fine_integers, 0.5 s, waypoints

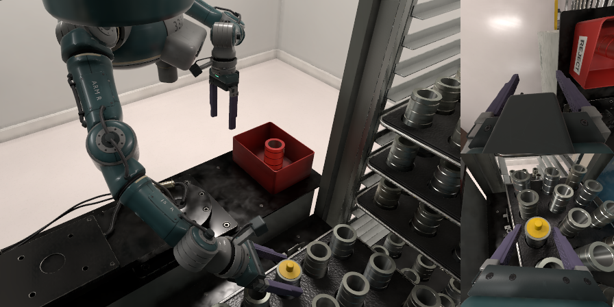R 450 -398 68, 70 33 -63, 43 -90 0, 67. L 242 12 153, 0 -11 -99, 70 -71 7, 80. Camera 405 -831 701, -13 78 -62, 99 17 0
44968,-39803,6848,-26137,-5850,-12464,6656,24158,1212,15278,28141,11575,-646,8000

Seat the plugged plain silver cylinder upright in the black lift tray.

43356,-40591,15905,-26140,-5857,-12475,6656,24158,1206,15287,28138,11577,-641,8000
